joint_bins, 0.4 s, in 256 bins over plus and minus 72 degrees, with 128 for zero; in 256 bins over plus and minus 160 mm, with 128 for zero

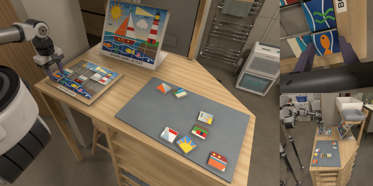R joints -97 97 100 96 84 79 94, 588 403 36, 1 0 -100, -100 4 -1, 47. Torso joints 628. Base. Camera 222 -266 539, 62 36 -69, 50 -87 -1

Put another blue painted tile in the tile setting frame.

128 127 129 128 129 127 128 133 128 128 128 128
